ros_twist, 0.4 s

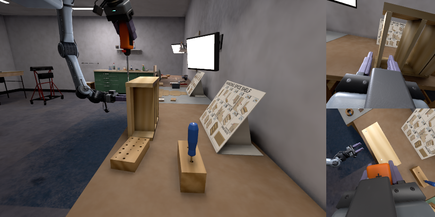R 427 -83 1327, 26 50 -82, 89 -46 0, 46. L 367 204 998, 99 -14 -1, -14 -99 0, 45. Base. Camera 519 -817 1227, 8 96 -28, 100 -8 2

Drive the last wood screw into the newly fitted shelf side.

right_twist: {linear: {x: 0.000, y: 0.000, z: -0.005}, angular: {x: 0.00, y: 0.00, z: 0.00}}
right_gripper: {position: 0.036}
left_twist: {linear: {x: 0.000, y: 0.000, z: 0.000}, angular: {x: 0.00, y: 0.00, z: 0.00}}
left_gripper: {position: 0.045}
cmd_vel: {linear: {x: 0.000, y: 0.000}, angular: {z: 0.000}}
